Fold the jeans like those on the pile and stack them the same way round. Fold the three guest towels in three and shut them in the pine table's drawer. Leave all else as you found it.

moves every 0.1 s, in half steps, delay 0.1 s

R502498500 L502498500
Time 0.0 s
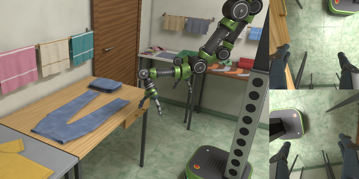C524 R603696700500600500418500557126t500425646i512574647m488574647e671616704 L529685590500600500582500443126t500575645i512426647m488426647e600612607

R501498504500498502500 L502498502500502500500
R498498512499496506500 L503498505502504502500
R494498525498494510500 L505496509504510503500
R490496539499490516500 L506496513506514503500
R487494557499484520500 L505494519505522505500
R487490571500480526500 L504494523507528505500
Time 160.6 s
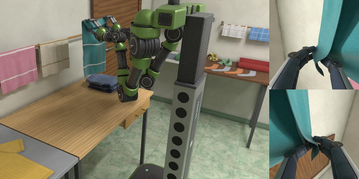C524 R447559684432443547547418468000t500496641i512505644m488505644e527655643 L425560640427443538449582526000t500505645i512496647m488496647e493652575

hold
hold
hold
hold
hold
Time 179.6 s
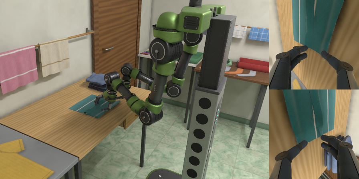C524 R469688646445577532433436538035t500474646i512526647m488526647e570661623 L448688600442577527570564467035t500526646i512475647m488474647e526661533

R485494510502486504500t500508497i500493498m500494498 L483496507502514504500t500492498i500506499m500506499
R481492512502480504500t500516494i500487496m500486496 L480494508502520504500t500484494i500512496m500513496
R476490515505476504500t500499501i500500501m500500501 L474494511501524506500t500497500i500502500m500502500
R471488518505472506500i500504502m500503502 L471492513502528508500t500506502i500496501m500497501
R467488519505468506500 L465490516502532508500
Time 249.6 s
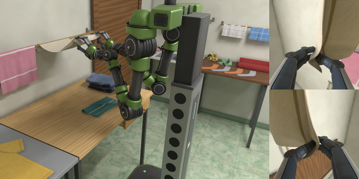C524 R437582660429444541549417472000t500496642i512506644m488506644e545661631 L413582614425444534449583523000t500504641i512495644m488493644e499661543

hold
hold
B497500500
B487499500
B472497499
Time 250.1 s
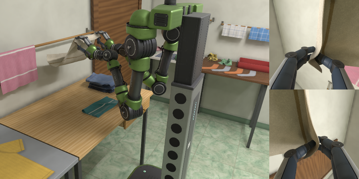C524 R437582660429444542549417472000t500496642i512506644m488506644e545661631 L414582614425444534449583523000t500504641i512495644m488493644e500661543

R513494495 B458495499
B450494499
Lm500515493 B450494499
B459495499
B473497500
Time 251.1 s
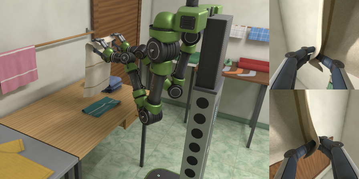C524 R463583650429444542548417472000t500496642i512506644m488506644e572661621 L439582605425444534449583523000t500504641i512495644m488493644e526661533

hold
hold
hold
hold
hold
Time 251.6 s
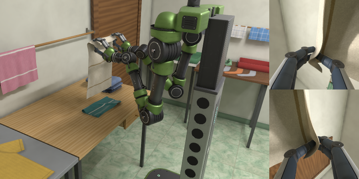C524 R465582650429444542549417472000t500496642i512506644m488506644e572661621 L441582604425444534449583524000t500504641i512495644m488493644e526661533

hold
hold
hold
hold
hold
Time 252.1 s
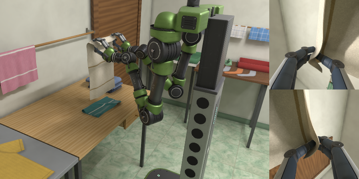C524 R465582650429444542549417472000t500496642i512506644m488506644e572661621 L441582604425443534449582524000t500504641i512495644m488493644e526661533

hold
hold
hold
hold
hold
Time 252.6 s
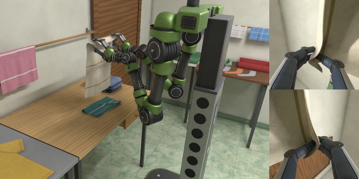C524 R465582650429444542549417472000t500496642i512506644m488506644e572661621 L441582604425444534449583524000t500504641i512495644m488493644e526661533

hold
hold
hold
hold
hold
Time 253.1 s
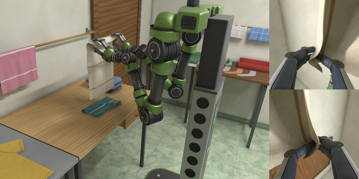C524 R464582650429444542549417472000t500496642i512506644m488506644e572661621 L441582604425444534449583524000t500504641i512495644m488493644e526661533

hold
hold
hold
hold
hold
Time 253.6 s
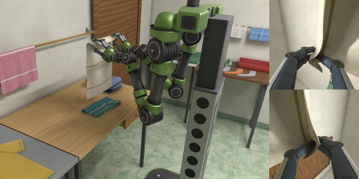C524 R465582650429444542549417472000t500496642i512506644m488506644e572661621 L441582604425444534449583524000t500504641i512495644m488493644e526661533

hold
hold
hold
hold
hold
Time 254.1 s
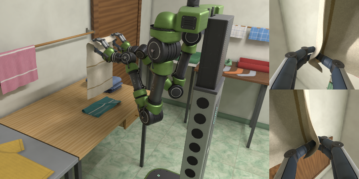C524 R465582650429444542549417472000t500496642i512506644m488506644e572661621 L441582604425444534449583524000t500504641i512495644m488493644e526661533

hold
hold
hold
hold
hold
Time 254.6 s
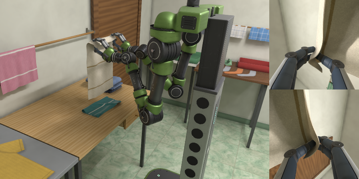C524 R465582650429444542549417472000t500496642i512506644m488506644e572661621 L441582604425444534449583524000t500504641i512495644m488493644e526661533

hold
hold
hold
hold
hold
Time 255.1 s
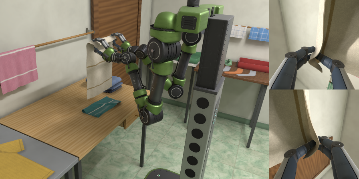C524 R465582650429444542549417472000t500496642i512506644m488506644e572661621 L441582604425444534449583524000t500504641i512495644m488493644e526661533

hold
hold
hold
hold
hold
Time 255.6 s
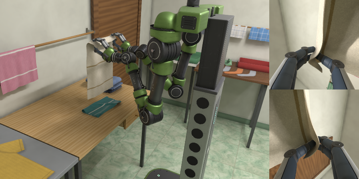C524 R465582650429444542549417472000t500496642i512506644m488506644e572661621 L441582604425444534449583524000t500504641i512495644m488493644e526661533

hold
hold
R504500498 L504500498
R507504496 L505504497
R511508494 L511508494
R515510494501500502500 L514510493501500502500
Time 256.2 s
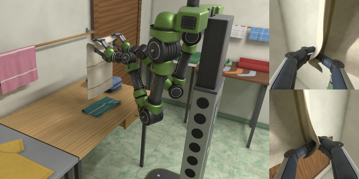C524 R465582650429444542549417472000t500496642i512506644m488506644e572661621 L441582604425444534449583524000t500504641i512495644m488493644e526661533

R519514493 L518514491
R522518491 L520518490
R526524489501500502500 L523524488501500502500
R529526487 L525528487
R533532485502500504500 L530532484502500504500
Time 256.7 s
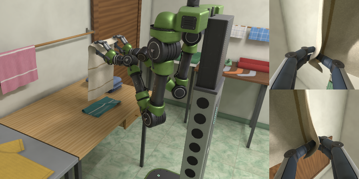C524 R468585648429443542549418471000t500496642i512506644m488506644e579662621 L444585603425443534448582524000t500504641i512495644m488493644e530662528

R536534483 L532534483
R536538483502500504500 L534538482502500504500
R536540483 L534540482
R535540482504500503500 L534540482500500504500
R534540482504500503500 L534540482500500504500
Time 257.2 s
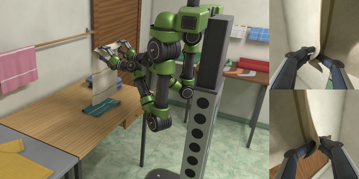C524 R474592645430441541551419471000t500496642i512506644m488506644e592662621 L450593600426441533447581525000t500504641i512495644m488493644e537662517

R532540483502500504500 L532540483502500504500
R530536484502500504500 L528536485502500504500
R528532488502500504500 L525532487502500504500
R524528490502500504500 L523528488502500504500
R518524491 L520524490502500504500
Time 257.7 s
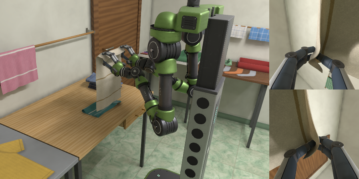C524 R480600642431439540552420469000t500496642i512506644m488506644e603660623 L456600597428439533445579525000t500504641i512495644m488493644e542661507

R514522493502500504500 L515520490
R511516494 L511516492
R509512495 L508512494501500502500
R504510498 L502512499
R496512502 L496512502
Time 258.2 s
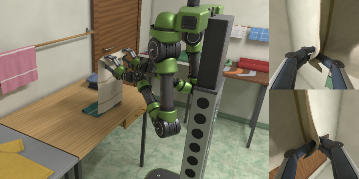C524 R483604641433438540554422469000t500496642i512506644m488506644e608659624 L458604595429438533444578526000t500504641i512495644m488493644e544659502

R490516507 L488516506
R483520511499500498500 L480520510499500498500
R475526513498500496500 L473524514498500496500
R468530517497500495500 L467530515497500495500
R461536520495500491500 L462534518495500491500
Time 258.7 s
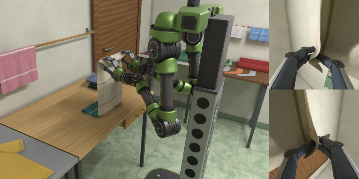C524 R481608642432438540553421469000t500496642i512506644m488506644e608659623 L456608597429438533444579526000t500504641i512495644m488493644e544660503

R456540523494500489500 L457540522494500489500
R450546526493500486500 L450546526494500485500
R447554528491500482500 L445554529493500481500
R442560532487500480500 L439560530491500478500
R438564532486498478500 L437564531488500477500
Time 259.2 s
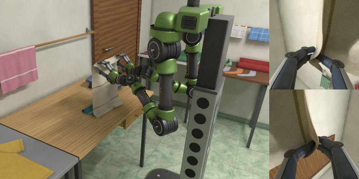C524 R471616647428445543547416472000t500496642i512506644m488506644e601661621 L447617601424445535450584523000t500504641i512495644m488493644e542661510

R433568535485498476500 L433568532489500474500
R431570536485500472500i500483492 L431570536488500472500
R429572537484500470500 L429572537486500469500
R429574537482500469500 L429574537485500467500
R429574537482500469500 L429574537484500465500
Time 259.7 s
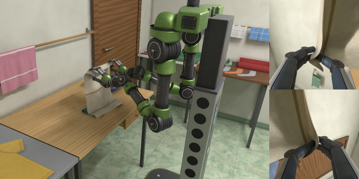C524 R457631654420462547532407481000t500496642i512506645m488506644e590662620 L433631609416462538466593516000t500504641i512495644m488493644e536662519

R429574537481500467500 L429572537484500465500
R429572537481500467500 L427570538484500465500
R427570538481500467500 L427570538485500467500
R429568537482498469500 L429568537485500467500
R429566537482498469500 L428568535485500467500
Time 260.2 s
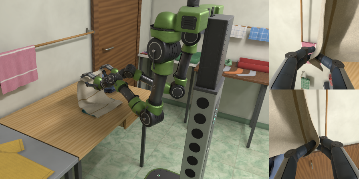C524 R442646662415486550512401493000t500496642i512506645m488506644e574662622 L418646616410486541488599506000t500504641i512495644m488493644e526662531

R433564535482498469500 L430564534485500467500
R434562534483500471500 L434562534486500469500
R439556534483500473500 L438556532486500469500
R443552530483500473500 L443552530487500471500
R451544528487500475500 L449544524489500474500
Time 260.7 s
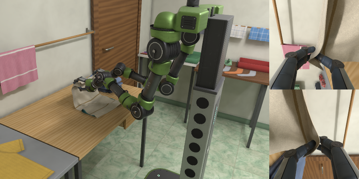C524 R428660669414510550492400505000t500497641i512506645m488506644e557658626 L404660624409510541509599496000t500503641i512495644m488493644e513658543

R457538522488500477500i500483491 L457538520491500478500
R470528516491500482500 L470526516492500484500
R479518511 L479518511494500488500
R490510507495500494500
hold
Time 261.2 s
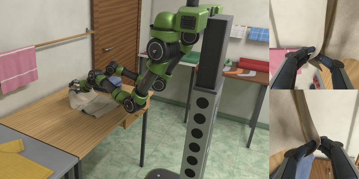C524 R420668673417526549478403513000t500497641i512506645m488506644e545653629 L395668628412526540523597489000t500503641i512495644m488493644e503653550

L499500498
hold
R502498499
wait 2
R496502502 L496502502
R491506505501500497500 L493506504499500498500
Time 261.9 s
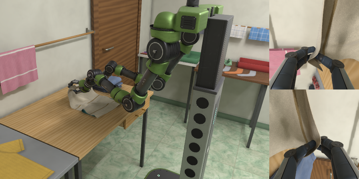C524 R419669674417528549476404514000t500497641i512506645m488506644e544653630 L394669628412527540525596489000t500503641i512495644m488493644e502652551

R480512510500500496500 L483512507498500496500
R472516515498500496500 L476518510497500495500
R466520518497500495500 L469520514497500495500
R463522519497498495500 L467522515497500495500
R463520519496498493500 L465520516496500493500
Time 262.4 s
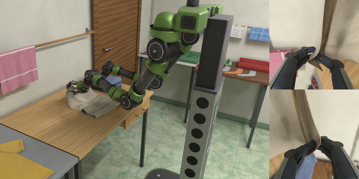C524 R414672676418530548474405515000t500497641i512506645m488506644e540650631 L390672631413530539527595487000t500503641i512495644m488493644e499650553

R462520522496498493500 L464520517496500493500
R460518523496500493500 L462518518496500493500
R460518523496500493500 L460518519496500493500
R457516522496500493500 L458516519498500492500
R459514521496500493500 L458516519498500492500
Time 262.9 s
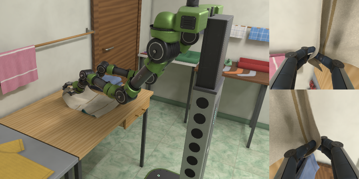C524 R406676681419535547469406517000t500497641i512506645m488506644e530644635 L382677634415535539532594485000t500503641i512495644m488493644e491644559

R459512521496500493500 L459514521496500493500
R464510521496500493500 L461512520496500493500
R469508518 L468508517
R478504514498500496500 L477504512498500496500
hold
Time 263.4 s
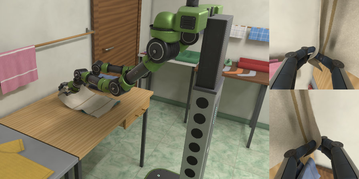C524 R398679685421539546465408519000t500497641i512506645m488506644e520634639 L374680639416540538536592484000t500503641i512495644m488493644e482635565

R496498502497500499500
L499496498
hold
hold
hold
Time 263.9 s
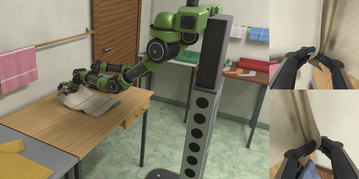C524 R396680685421541546465409520000t500497641i512506645m488506644e517632640 L373680639417540538537592483000t500503641i512495644m488493644e480632566

hold
hold
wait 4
R508498498499500498500 L507498496499500498500
R515496494498500496500 L514498493498500496500
R526496489496500493500 L527496486496500493500
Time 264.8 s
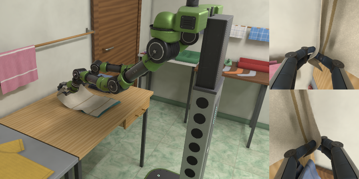C524 R396680685421541546465409521000t500497641i512506645m488506644e518632640 L373680639417541538537591483000t500503641i512495644m488493644e480632566

R536496483495500491500 L535494482497500490500
R545494479494500488500 L546494476495500487500
R551494476493500486500 L551496473494500485500
R554496474492500484500 L555496471491500482500
R555498471491500482500 L557498470490500480500
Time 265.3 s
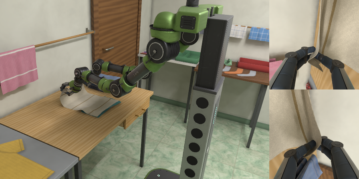C524 R403679682424547545459412524000t500497641i512506645m488506644e522636638 L380679636420547537543588481000t500503641i512495644m488493644e484637564

R555504471488500481500t500518489 L555504471489500479500
R555510471487500480500 L555508471491500478500
R553514472486500478500 L552514471490500476500
R553520472488498477500 L552518471490500476500
R551524473488498477500 L551522471489500479500
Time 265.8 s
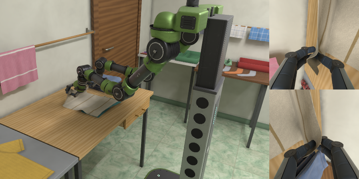C524 R414681677431560541448420530000t500497641i512506645m488506644e526641637 L391681630428561533555580475000t500503641i512495644m488493644e488641561

R551526476489500479500 L550528474489500479500
R549530477487500480500 L548532475489500479500
R547534478487500480500 L546534476492500480500
R543538478488500481500 L543538478492500480500
R541542479491500482500 L540540477491500482500
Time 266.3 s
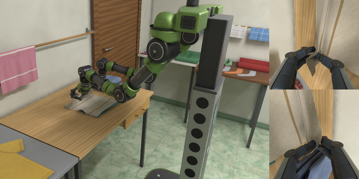C524 R423687672440572535437431536000t500497641i512506645m488506644e529643636 L400687625438573529566569470000t500503641i512495644m488493644e490643559

R534542482492500484500 L535542480492500484500
R528540485493500486500 L527540483493500486500
R522532491493500490500 L521532489494500489500
R515524494495500494500 L513524491496500493500t500483490
R506512499t500512494i500489494m500489495 L504512495t500489494i500510495m500510495
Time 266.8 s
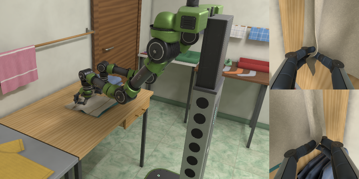C524 R430695668448580530431440540000t500497641i512506645m488506644e530643636 L407695622446580525573560467000t500503641i512495644m488493644e491644558

R501500502t500498501i500500499m500501500 L499500498t500503501i500498500m500499500
R499494503t500487504i500509501m500509502 L497494499t500513504i500490502m500492502
R501490502t500487504i500508501m500509502 L499492498t500514505i500490503m500491503
R505490497t500483504i500512502m500512502 L505492497t500516504i500487502m500488502
R509490495t500493501i500506501m500506501 L509490495t500507501i500493501m500494501
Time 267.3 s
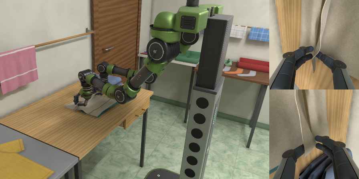C524 R430696669450581529430442541007t500488644i512512646m488512646e530643636 L407696621447581524574558466008t500513644i512488646m488488646e490644559

R514490493t500493500i500507500m500507500 L514490493t500506500i500493500m500494500
R518490491t500497500i500504500m500504500 L518490491i500497500
R521492489t500495500i500505500m500505500 L520490490t500505500i500495500m500495500
R523492488 L521490489
R525492487 L527494486
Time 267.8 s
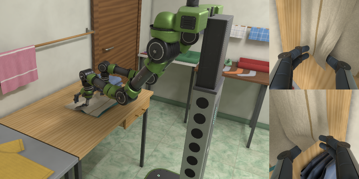C524 R433695667450581529430442541027t500477646i512522646m488522647e532645635 L409695620447581524574558466027t500523646i512479647m488479647e492645557

R528494485 L528494485
R530496484 L530496484
R530494484t500496500i500504500m500504500 L532494483t500504500i500496500m500496500
R530488484503500501500 L530488484501500502500
R527478486504500503500i500504500m500504500 L527478486502500504500
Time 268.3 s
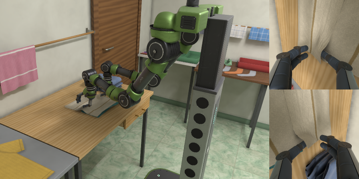C524 R438694665450581529430442541033t500474646i512524647m488524647e537648633 L414694618447581524574558466033t500526646i512475647m488476647e497649554

R523464488505500506500 L521462489504500507500
R518450491506500512500 L518450491506500512500
R514438493509500518500 L512436494509500518500
R509430495511500521500 L509430495509500522500
R504430498513500520500 L504430498509500522500
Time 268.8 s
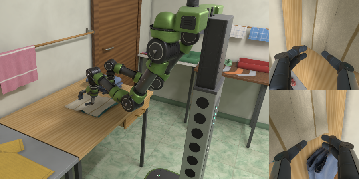C524 R442686663445577532433436539040t500471646i512528647m488528647e543652631 L418686615442577526570563468040t500529646i512472647m488473647e502652551

R500436500513500520500 L500436500508500520500
R498454501 L500456500507500514500
L500474500505500509500
R500488500502500504500
hold
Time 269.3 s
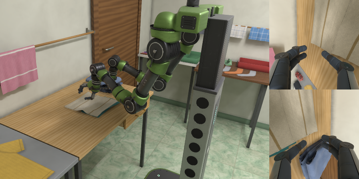C524 R442675663437568537441427534040t500471646i512528647m488528647e546654630 L418675616434568531562573472040t500529646i512472647m488473647e505654549

hold
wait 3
L500500500
hold
hold
hold
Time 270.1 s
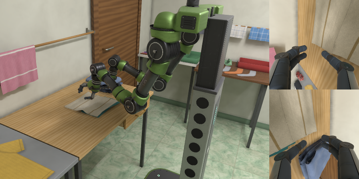C524 R442675663436568537441426534040t500471646i512528647m488528647e546654629 L418675616433568531562574472040t500529646i512472647m488473647e505654549

R500498500500498500500 L500498500500502500500
R498496501501494502500 L498496501499506503500
R495494503503490501500 L495494503499510503500
R493490504504486503500 L492492502500514504500
R492488506505480502500 L490490503498520505500
R489486508508476503500 L488490504499524507500
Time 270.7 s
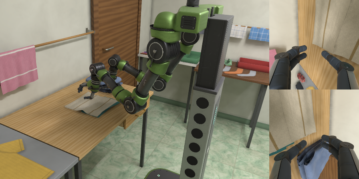C524 R441674663434567535440426530040t500471646i512528647m488528647e546654630 L417675616434567533559574469040t500529646i512472647m488473647e504654549

R487486509508472503500 L485488506497528508500
R485484510511470503500 L483486507498530510500
R485482510511466503500 L481484507497534511500
R483480511513462504500 L481484507496540513500
R485480510515458503500 L483484507494544514500
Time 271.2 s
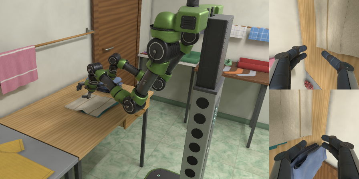C524 R438672665427564526438423514040t500471646i512528647m488528647e545653631 L414672618438564545548577458040t500529646i512472647m488473647e503653548

R485480510515454503500 L482484505494544514500
R487482509517454502500 L484484504492544515500
R487482509517454502500 L487486505492546515500
R489484508519454501500 L488488504490546516500
R490486507518456500500 L490490503490546516500
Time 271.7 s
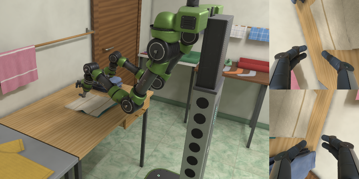C524 R434668666421560509439422487040t500471646i512528647m488528647e544652634 L410670619448561560525578443040t500529646i512472647m488473647e500653548

R493488504520456499500 L492490502489546517500
R495490503520456499500 L495492503489544517500
R495492503521454501500 L495494503488544515500
R496492502521456501500 L496496502488544515500
R496494502521456498500 L496498502486544516500
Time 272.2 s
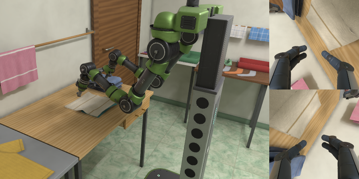C524 R432666667421561492447426459040t500471646i512528647m488528647e542651636 L409668620461561570497574433040t500529646i512472647m488473647e498652547

R497498499521456498500 L498500501486544516500
R497500499521456498500 L500502500486544516500
R499504498523456497500 L500502500484544517500
R499504498523458497500 L503504501484542517500
R501506497523458497500 L503506501484542517500
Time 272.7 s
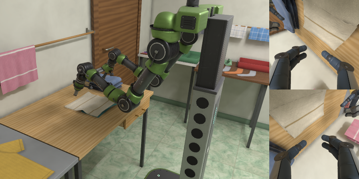C524 R431666667427564477463434434040t500471646i512528647m488528647e541650638 L409669621477564573468566432040t500529646i512472647m488473647e495651548

R501508497525458496500 L504508500482542518500
R502510495524458494500 L503510501482542518500
R502510495524458494500 L503510501482542518500
R500512496524458494500 L503512501481542516500
R500516496526458493500 L503514501480542517500
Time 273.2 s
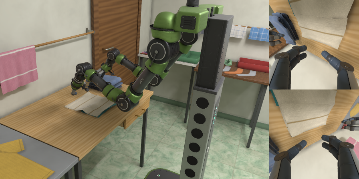C524 R431668666437571468483448416040t500471646i512528647m488528647e539649639 L409671621490571570441553438040t500529646i512472647m488473647e494650548

R500516496527460495500 L503514501480540517500
R498516496529460494500 L504516503479540520500
R500518496528460492500 L504518503479540520500
R498518496528460492500 L504518503478540518500
R498520496528460492500 L501518502478540518500
